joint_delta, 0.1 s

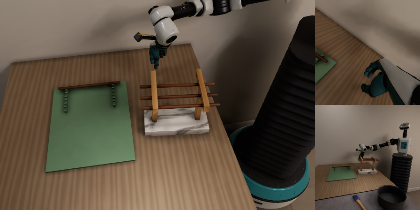R joints 22 66 66 -148 108 -67, 348 -643 109, 19 5 -98, -75 -63 -18, 24, tips 15 27 124, 23 66 125, 6 66 125, -10 40 66, -21 39 59. Torso joints 442. Base. Camera 1139 -204 924, -56 -30 -77, -48 88 1

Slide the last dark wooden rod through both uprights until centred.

R498502502502501502501t500500500m499500500r500500500l500500500 B541460494
